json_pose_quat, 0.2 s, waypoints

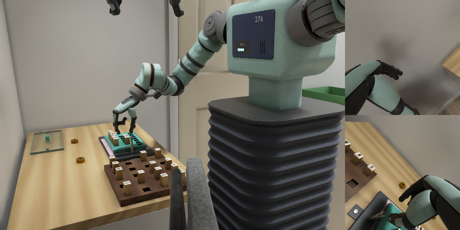R 443 -170 77, 0 0 -100, 100 -4 0, 16, tips 12 19 104, 12 60 105, 5 36 63. L 499 266 401, 0 0 -100, -100 0 0, 81, tips 13 10 103, 18 -89 104, 3 -90 105. Base. Camera 638 671 350, -39 -89 -25, -92 40 -1
{"right": {"position": [0.443, -0.170, 0.077], "rotation": [0.001, 0.721, 0.693, 0.000], "gripper": 0.016, "thumb": [0.012, 0.019, 0.104], "index": [0.012, 0.060, 0.105], "middle": [0.005, 0.036, 0.063]}, "left": {"position": [0.499, 0.266, 0.401], "rotation": [0.000, -0.707, 0.707, -0.001], "gripper": 0.081, "thumb": [0.013, 0.010, 0.103], "index": [0.018, -0.089, 0.104], "middle": [0.003, -0.090, 0.105]}, "base": [0.000, 0.000, 0.000]}

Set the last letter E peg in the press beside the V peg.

{"right": {"position": [0.454, -0.122, 0.077], "rotation": [0.001, 0.721, 0.693, 0.001], "gripper": 0.017, "thumb": [0.013, 0.019, 0.105], "index": [0.013, 0.060, 0.106]}, "left": {"position": [0.499, 0.267, 0.401]}}
